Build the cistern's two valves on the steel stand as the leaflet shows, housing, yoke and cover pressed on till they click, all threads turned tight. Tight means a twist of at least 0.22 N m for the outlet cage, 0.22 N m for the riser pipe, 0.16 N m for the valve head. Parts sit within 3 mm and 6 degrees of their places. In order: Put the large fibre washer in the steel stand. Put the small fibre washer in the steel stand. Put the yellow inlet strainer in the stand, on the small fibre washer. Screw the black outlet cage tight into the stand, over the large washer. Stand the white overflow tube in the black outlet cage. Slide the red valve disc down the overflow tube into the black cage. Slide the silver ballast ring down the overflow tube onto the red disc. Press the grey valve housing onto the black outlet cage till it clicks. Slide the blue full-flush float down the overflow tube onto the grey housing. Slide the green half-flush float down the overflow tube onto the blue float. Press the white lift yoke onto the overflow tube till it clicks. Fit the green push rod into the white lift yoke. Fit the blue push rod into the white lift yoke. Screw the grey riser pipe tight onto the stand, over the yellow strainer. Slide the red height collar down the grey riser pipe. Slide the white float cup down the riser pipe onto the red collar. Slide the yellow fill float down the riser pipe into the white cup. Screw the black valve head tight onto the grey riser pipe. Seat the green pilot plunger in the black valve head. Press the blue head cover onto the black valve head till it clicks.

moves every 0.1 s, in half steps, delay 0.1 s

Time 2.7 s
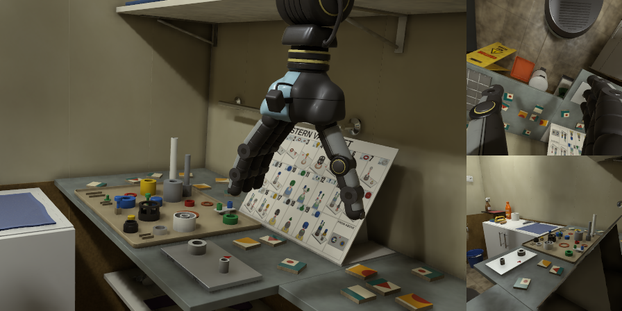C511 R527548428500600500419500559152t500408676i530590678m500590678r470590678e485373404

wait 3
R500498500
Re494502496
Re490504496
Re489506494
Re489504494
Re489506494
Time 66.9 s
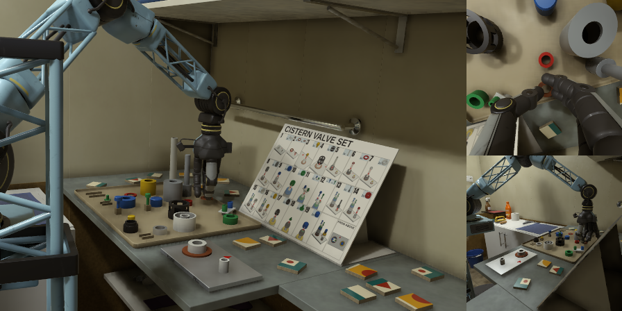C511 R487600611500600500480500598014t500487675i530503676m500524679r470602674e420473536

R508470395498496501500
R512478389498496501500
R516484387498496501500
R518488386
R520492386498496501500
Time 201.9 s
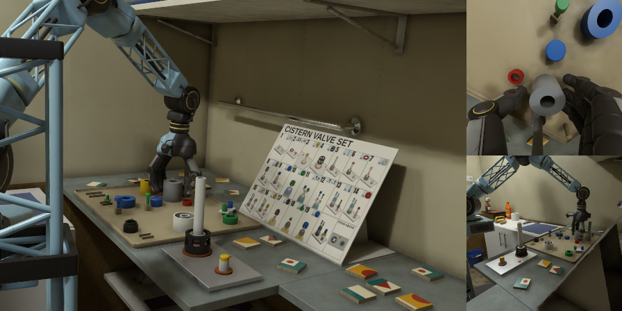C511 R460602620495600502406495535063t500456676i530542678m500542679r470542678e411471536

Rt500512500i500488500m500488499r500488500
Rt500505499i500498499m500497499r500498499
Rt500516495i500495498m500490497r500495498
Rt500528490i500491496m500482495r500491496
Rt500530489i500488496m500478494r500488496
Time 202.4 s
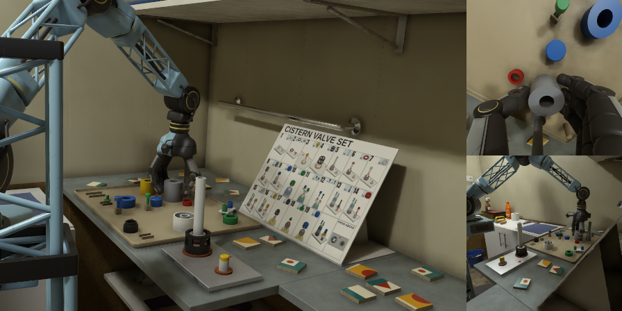C511 R460602620495600502406495535053t500464675i530531677m500540679r470531677e411471536

Rt500530489i500486497m500470493r500487497
Rm500469492r500489498
Rr500490498
Rt500529490
R500498500
R500490500
R501478497500502500500
R505462485500506500500
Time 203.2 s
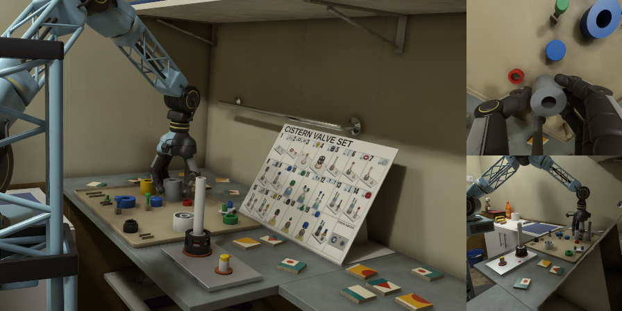C511 R460600620495600502407495535051t500467674i530527677m500541679r470526676e411470536

R510450468500510500500
R519444442500518500500
R528446421500526500500
R533452408499532503500
R534454406498532501500e492448445
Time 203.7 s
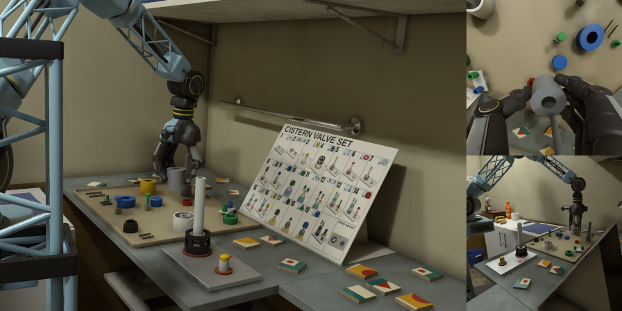C511 R465588607496600503413495549051t500467674i530527677m500541679r470526676e410460527

R534456404498532501500e488452444
R532458404498532501500e490454444
R535458403498534501500e493456442
R537458402498534501500e493458442
R533458402498532501500
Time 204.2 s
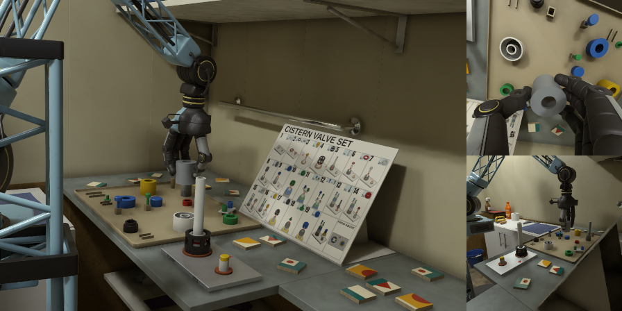C511 R473579586496600504429494570051t500466674i530527677m500541679r470526676e409447512

R533460402497532499500
R535460403497532499500
R534460404498532501500
R535460401498534501500
R535460401498534501500
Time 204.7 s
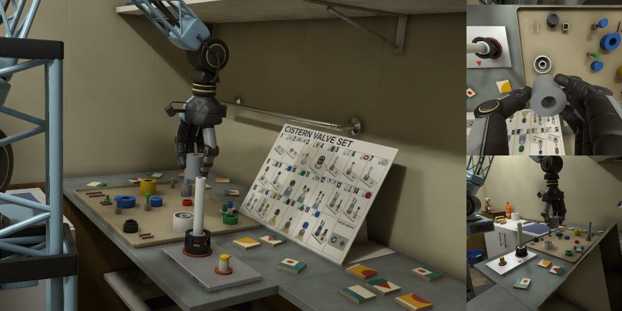C511 R483567558497600505454494588051t500467674i530527677m500541679r470526676e408438496

R533462402497532499500
R533464402497532499500
R530466401500534500500
R530468401498534501500
R526474407498530501500
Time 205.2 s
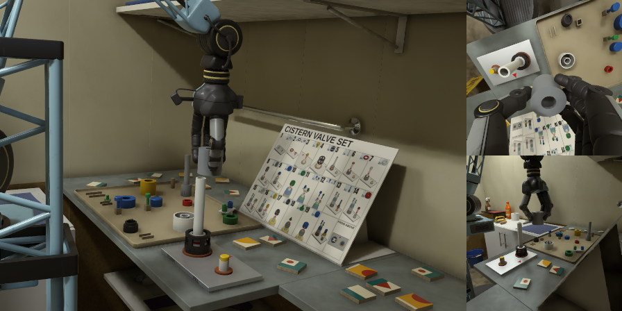C511 R492558533499600506482494598051t500467674i530527677m500541679r470526676e407431479

R520482418497526499500
R513490432497522499500
R507496445498518501500
R507498465498512501500
R504500479
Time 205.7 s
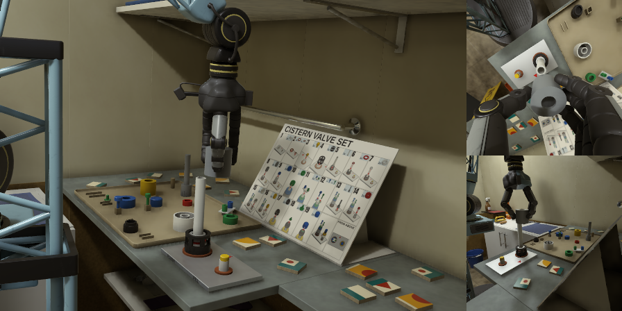C511 R496555515500600506502494600051t500466674i530527677m500541679r470526676e406428468

R501500491499502498500
R500500496
R499500498
hold
R500500500
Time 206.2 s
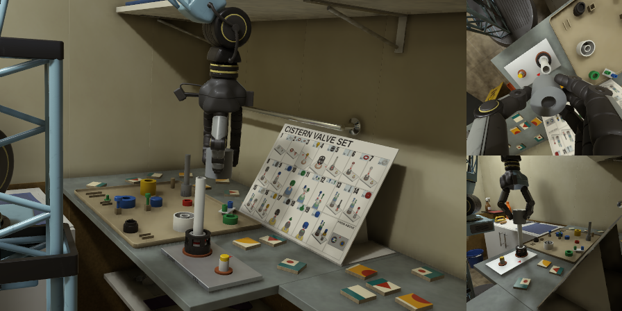C511 R496555513501600505504495600051t500467674i530527677m500541679r470526676e406428466

hold
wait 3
R494500500t500528491m500469492
R485500500501500502500
R472500501503500501500
R461500501504500500500
